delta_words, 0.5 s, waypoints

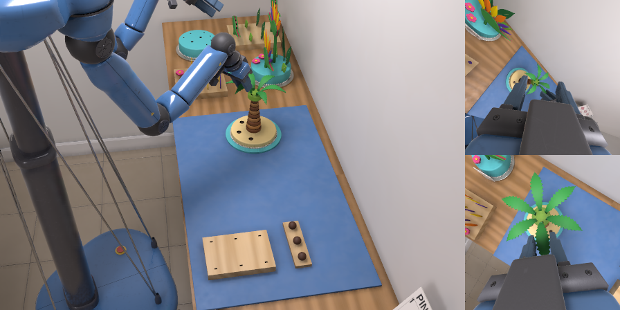R 40 1103 1538, 30 90 32, 77 -3 -64, 30. L -58 925 1731, 79 60 -12, 40 -65 -64, 60. Base. Camera 2193, 0 68 73, 100 0 0

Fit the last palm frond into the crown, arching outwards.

R right 3 away 3 cw 1 tipright 1 close 4 L near 1 B500500500
